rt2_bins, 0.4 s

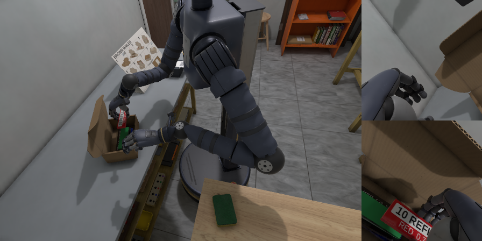R 487 -32 884, -1 0 -100, 100 -7 -1, 36, tips 15 20 124, 20 71 125, 4 71 125, -13 71 122, -28 88 110. L 417 226 948, 70 -1 -71, -71 3 -70, 31, tips 15 -24 125, 21 -70 125, 5 -71 125, -13 -71 121, -28 -72 109. Base. Camera 229 726 1583, -4 -68 -73, -98 18 -12

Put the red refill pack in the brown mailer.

0 141 177 106 129 127 129 197 128 128 128 128 128 128 128 128 128 128 128 128 128 128 128 128 128 128 128 128 128 172 128 128 128 128 128 128 128 128 128 128 128 128 128 128 128 128 128 128
